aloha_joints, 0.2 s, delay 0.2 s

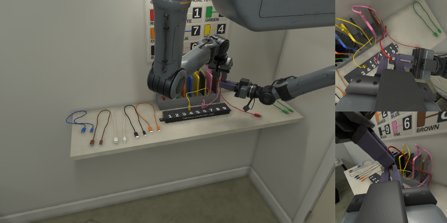R joints -12 23 -27 76 -15 38 5, 400 -108 961, 71 70 0, 70 -71 0, 11. L joints 6 5 -46 95 -15 -64 18, 404 -98 996, 35 -36 -86, -71 -70 1, 21. Torso joints 748. Base. Camera -553 434 1514, 80 -23 -56, -27 -96 1
[0.104, 0.081, -0.812, 1.655, -0.257, -1.123, 0.316, 0.23, -0.209, 0.404, -0.472, 1.324, -0.267, 0.663, 0.093, 0.12, 0.748, 0.000, 0.000, 0.000]

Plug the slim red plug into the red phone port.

[0.108, 0.079, -0.815, 1.645, -0.254, -1.117, 0.316, 0.00, -0.209, 0.405, -0.472, 1.324, -0.267, 0.663, 0.093, 0.00, 0.748, 0.000, 0.000, 0.000]
